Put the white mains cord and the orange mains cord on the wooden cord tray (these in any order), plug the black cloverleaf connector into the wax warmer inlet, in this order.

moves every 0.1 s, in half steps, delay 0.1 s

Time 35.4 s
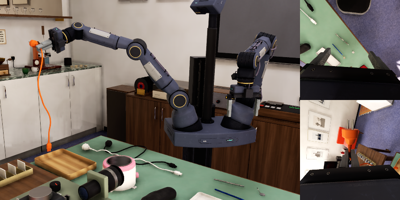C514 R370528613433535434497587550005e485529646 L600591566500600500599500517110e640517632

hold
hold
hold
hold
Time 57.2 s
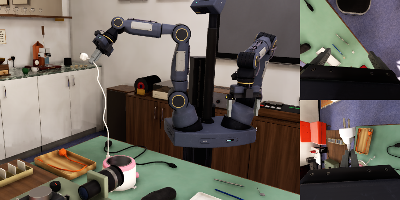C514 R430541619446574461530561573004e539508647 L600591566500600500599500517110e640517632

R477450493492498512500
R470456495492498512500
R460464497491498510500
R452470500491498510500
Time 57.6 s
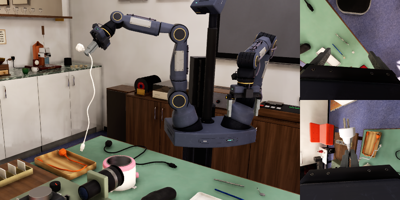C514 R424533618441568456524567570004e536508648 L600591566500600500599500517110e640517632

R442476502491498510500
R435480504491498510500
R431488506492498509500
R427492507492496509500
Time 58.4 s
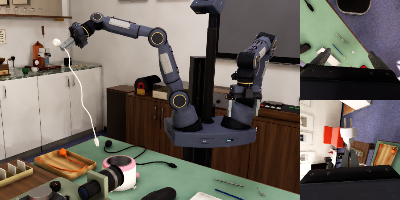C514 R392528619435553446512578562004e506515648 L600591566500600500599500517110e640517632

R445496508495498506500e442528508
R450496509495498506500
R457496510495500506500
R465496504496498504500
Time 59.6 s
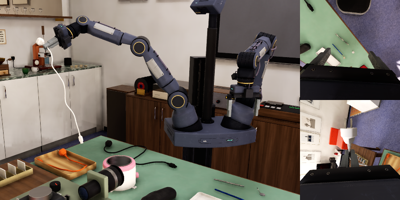C514 R376527620434547442506581558004e489525651 L600591566500600500599500517110e640517632

hold
hold
R503500503
hold
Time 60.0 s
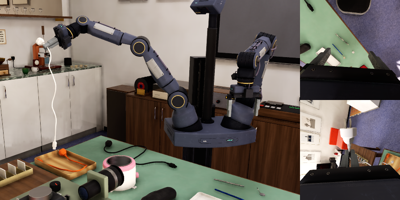C514 R375528620434547442506581558004e489525651 L600591566500600500599500517110e640517632

hold
hold
hold
hold
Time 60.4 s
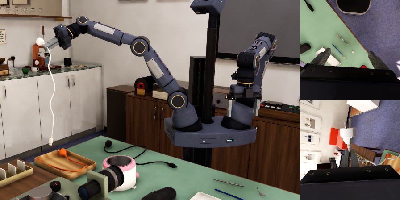C514 R376528620434547442506581558004e489525651 L600591566500600500599500517110e640517632

hold
hold
hold
hold
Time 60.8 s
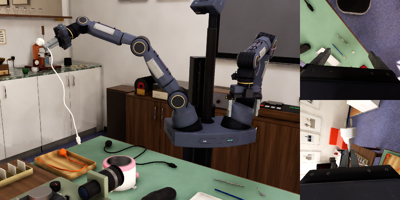C514 R376528620434547442506581558004e489525651 L600591566500600500599500517110e640517632

hold
hold
hold
hold
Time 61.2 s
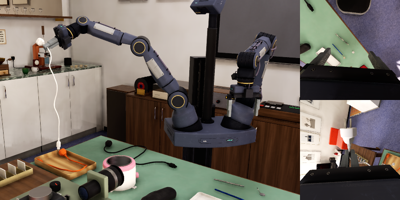C514 R376528620434547442506581558004e489525651 L600591566500600500599500517110e640517632

hold
hold
hold
hold
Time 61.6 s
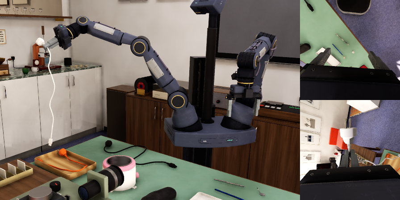C514 R376528620434547442506581558004e489525651 L600591566500600500599500517110e640517632

hold
hold
hold
hold
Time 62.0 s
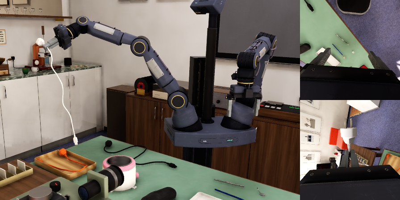C514 R376528620434547442506581558004e489525651 L600591566500600500599500517110e640517632

hold
hold
hold
hold
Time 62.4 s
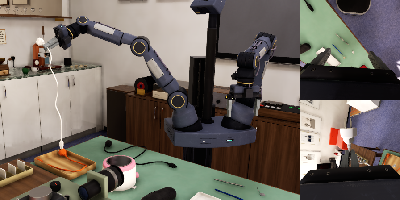C514 R376528620434547442506581558004e489525651 L600591566500600500599500517110e640517632

hold
hold
hold
hold
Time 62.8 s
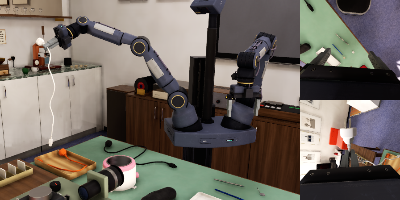C514 R376528620434547442506581558004e489525651 L600591566500600500599500517110e640517632

hold
hold
hold
hold
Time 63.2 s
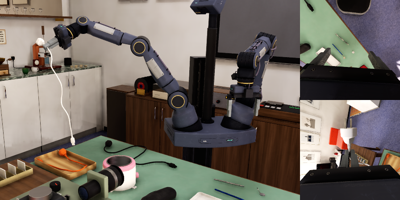C514 R376528620434547442506581558004e489525651 L600591566500600500599500517110e640517632

hold
hold
hold
hold
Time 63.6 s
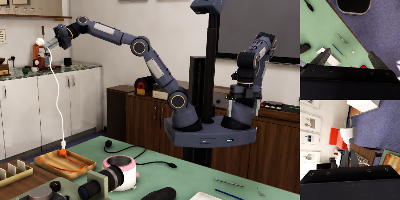C514 R376528620434547442506581558004e489525651 L600591566500600500599500517110e640517632

hold
hold
hold
hold
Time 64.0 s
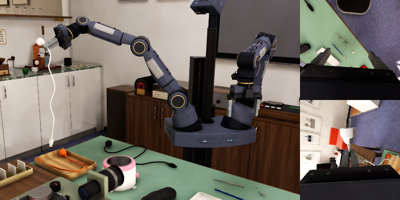C514 R376528620434547442506581558004e489525651 L600591566500600500599500517110e640517632

hold
hold
hold
hold
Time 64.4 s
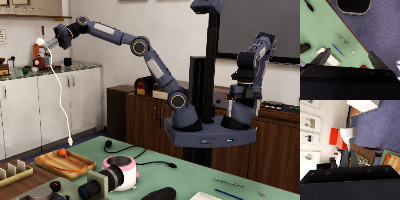C514 R376528620434547442506581558004e489525651 L600591566500600500599500517110e640517632

hold
hold
hold
hold
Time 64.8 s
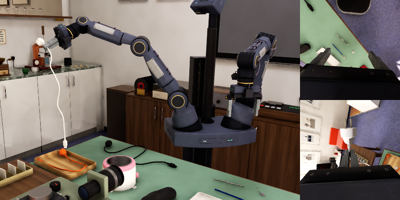C514 R376528620434547442506581558004e489525651 L600591566500600500599500517110e640517632

hold
hold
hold
hold
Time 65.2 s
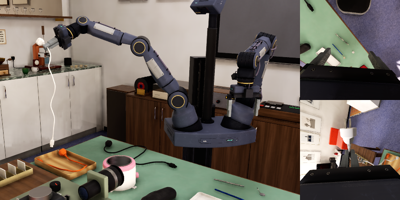C514 R376528620434547442506581558004e489525651 L600591566500600500599500517110e640517632

hold
hold
hold
hold
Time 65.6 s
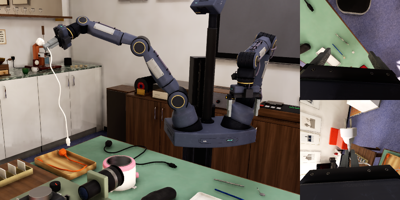C514 R376528620434547442506581558004e489525651 L600591566500600500599500517110e640517632

hold
hold
hold
hold
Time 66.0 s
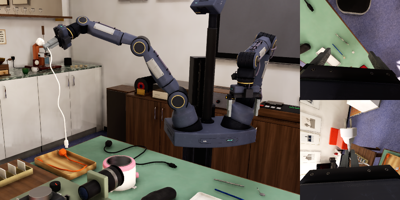C514 R376528620434547442506581558004e489525651 L600591566500600500599500517110e640517632

hold
hold
hold
hold
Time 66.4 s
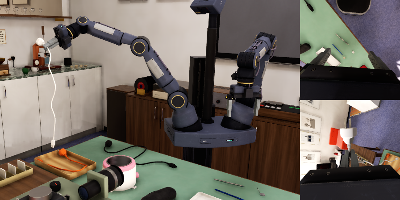C514 R376528620434547442506581558004e489525651 L600591566500600500599500517110e640517632

hold
hold
hold
hold
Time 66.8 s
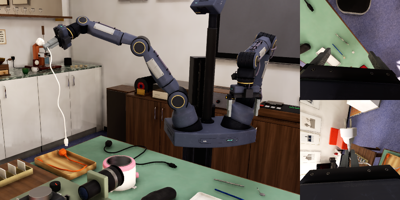C514 R376528620434547442506581558004e489525651 L600591566500600500599500517110e640517632

hold
hold
hold
hold
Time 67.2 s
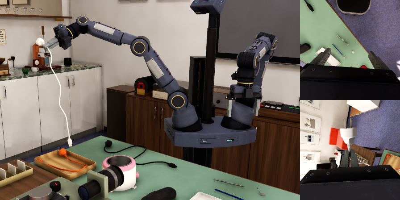C514 R376528620434547442506581558004e489525651 L600591566500600500599500517110e640517632

hold
hold
hold
hold
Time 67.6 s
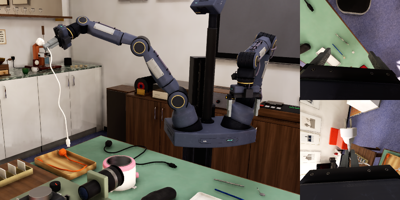C514 R376528620434547442506581558004e489525651 L600591566500600500599500517110e640517632

hold
hold
hold
hold
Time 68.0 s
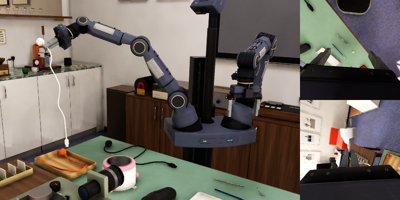C514 R376528620434547442506581558004e489525651 L600591566500600500599500517110e640517632

hold
hold
hold
hold
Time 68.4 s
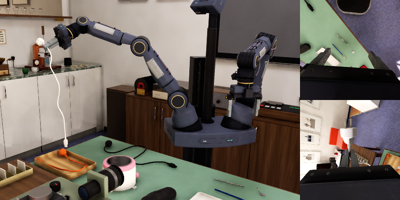C514 R376528620434547442506581558004e489525651 L600591566500600500599500517110e640517632

hold
hold
hold
hold
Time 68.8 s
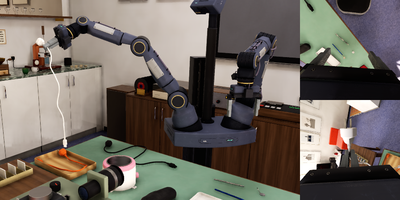C514 R376528620434547442506581558004e489525651 L600591566500600500599500517110e640517632

hold
hold
hold
hold
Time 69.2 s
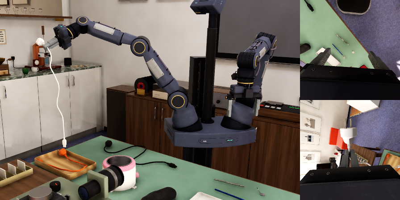C514 R376528620434547442506581558004e489525651 L600591566500600500599500517110e640517632

hold
hold
hold
hold
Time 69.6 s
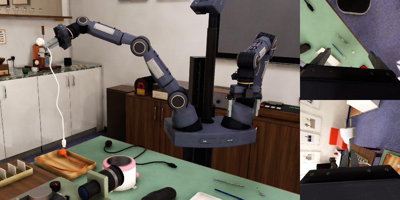C514 R376528620434547442506581558004e489525651 L600591566500600500599500517110e640517632

hold
hold
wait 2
R500500503499502501500
R496502502
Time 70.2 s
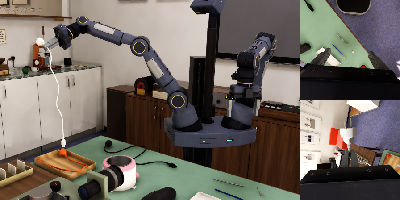C514 R375528620433546442506581558004e489525651 L600591566500600500599500517110e640517632

R494502500501504501500
R490504502501506501500
R489504501500506500500
R489508501500506500500
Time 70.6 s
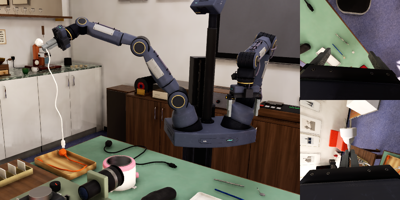C514 R373529620431546445508581558004e488525650 L600591566500600500599500517110e640517632

R489506501500506500500
R490506499500508500500
R487506499499508501500
R487506499499506501500
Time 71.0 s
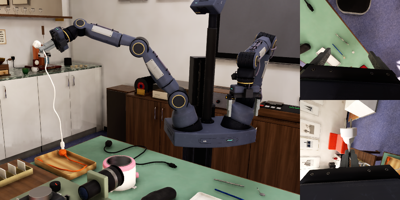C514 R370531619428546448511581558004e488526649 L600591566500600500599500517110e640517632

R485516502500506500500
R483526501
R485538502
R486552506500498500500
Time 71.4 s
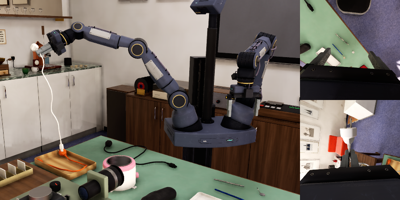C514 R366537619427546450512581558004e485528648 L600591566500600500599500517110e640517632

R486560506504494498500
R487568502508492494500
R493582493516494485500
R503594484524498479500
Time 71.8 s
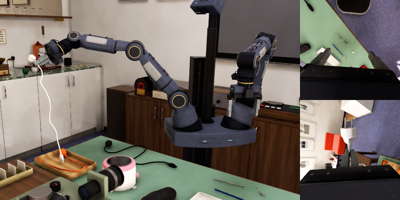C514 R363550619430551450513578561004e482530649 L600591566500600500599500517110e640517632

R520600475531502474500
R538600467532504470500
R551592460527504470500
R560588457520504472500
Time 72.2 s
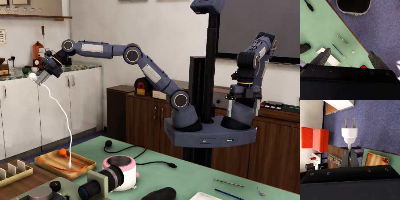C514 R368572613443574464527558576004e479534642 L600591566500600500599500517110e640517632

R563588457515504471500
R557590460514504469500
R545598468512504471500
R533604475511502475500
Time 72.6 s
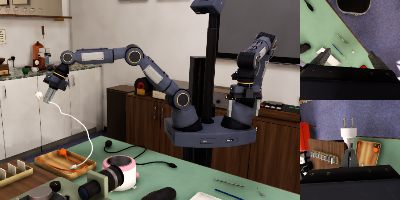C514 R381596602462589476542540581004e480536633 L600591566500600500599500517110e640517632

R523610483510504477500
R515608489508504475500
R508594494507504480500
R507578495506502484500
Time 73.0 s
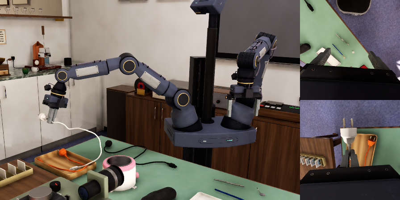C514 R384619599478596483550526582004e472548628 L600591566500600500599500517110e640517633

R505556497504502490500
R503532500502502494500
R503512503
hold
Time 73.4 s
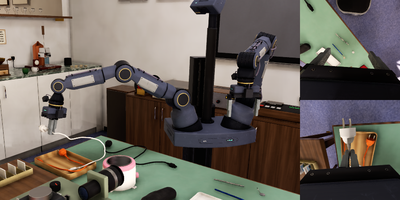C514 R385628598484598486553521583004e469554626 L600591566500600500599500517110e640517633

R501496501
hold
hold
hold
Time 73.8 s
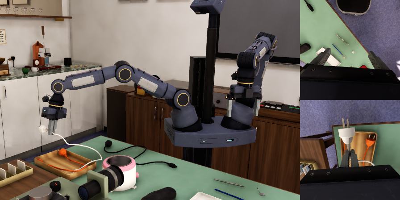C514 R385628598483598486552521583004e469554626 L600591566500600500599500517110e640517633

R501496501
hold
hold
hold
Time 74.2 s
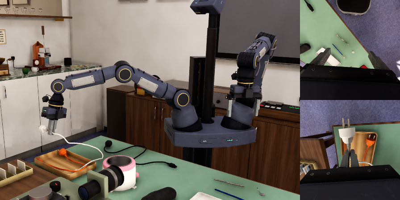C514 R385628598483598486552521583004e469554626 L600591566500600500599500517110e640517632

hold
hold
hold
R503486503499504501500
R504470501500510503500
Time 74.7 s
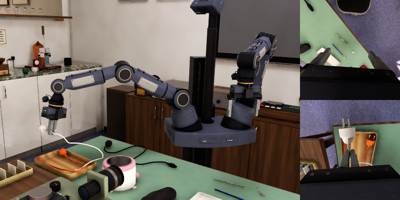C514 R385628598483598486553521582004e469554626 L600591566500600500599500517110e640517632

R510446501500518506500
R514428502501526508500
R516410500502532510500
R517404499504536511500
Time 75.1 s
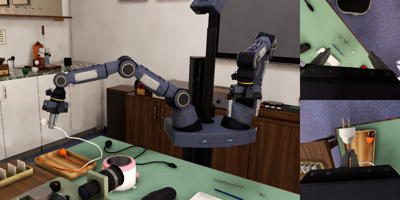C514 R386617598477597488562523575004e474547626 L600591566500600500599500517110e640517633

R517402502502536513500
R519400503501536511500
R520400502501538511500
R521402500502538510500
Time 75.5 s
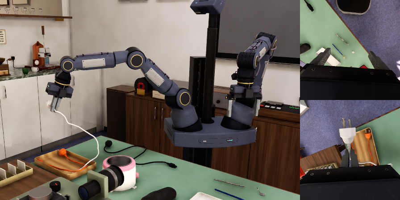C514 R390594597466594499579529553004e485535624 L600591566500600500599500517110e640517632

R530404505499542507500
R540406509493548505500
R556414512487554499500
R567424514484560494500
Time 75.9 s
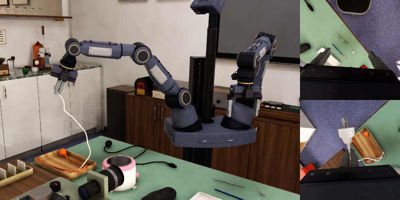C514 R397574598463592508591535523004e492529624 L600591566500600500599500517110e640517632

R573438517480562490500
R576450514477560487500
R571462507475560483500
R564472498475562480500
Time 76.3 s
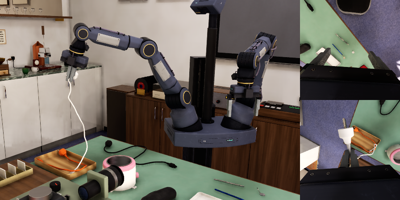C514 R413561600474596508593528475004e498524627 L600591566500600500599500517110e640517632

R552486487476560479500
R545492479477560477500
R538498469477560474500
R532504464477560474500
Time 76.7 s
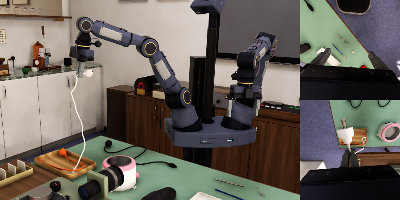C514 R422558598488599500577509437004e497524627 L600591566500600500599500517110e640517632

R525508460479558473500
R522510458477558472500
R516514455479560473500
R513514452479560476500
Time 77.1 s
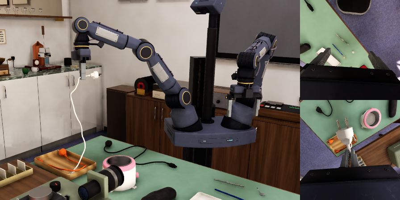C514 R428560587507598483536482409004e492528625 L600591566500600500599500517110e640517632

R508518449479562479500e507496495
R501520450479562481500e514492496
R494526449481564483500
R487530448482566487500
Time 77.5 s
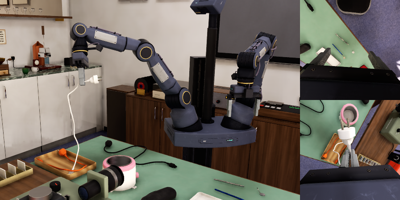C514 R429565575510593464487465407004e494527625 L600591566500600500599500517110e640517632

R483536450487566491500
R479546452488566492500
R477564463494560495500
R480580477501548496500
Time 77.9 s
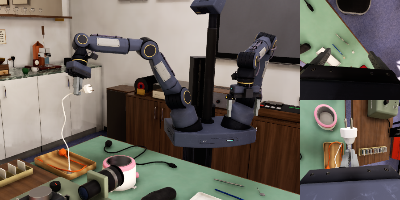C514 R425573565498589454447460425004e498526624 L600591566500600500599500517110e640517633

R487592497510530495500
R494596516517512496500
R496596526520502499500
R499596528521500497500
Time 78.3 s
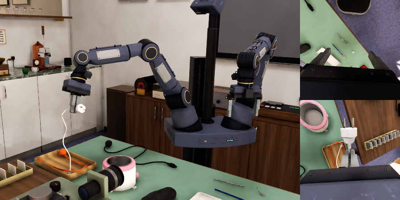C514 R421595564491592463429468437004e497529617 L600591566500600500599500517110e640517633

R500596530521498497500
R500596527520498496500
R500588524518498497500
R501576523515498498500
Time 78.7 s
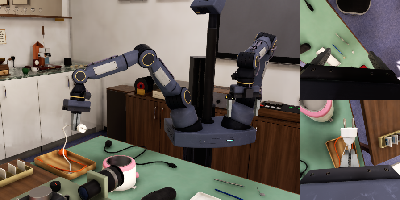C514 R421617569494597477429480433004e493537610 L600591566500600500599500517110e640517633

R500552518511500499500
R501532511507500498500
R502512507
hold
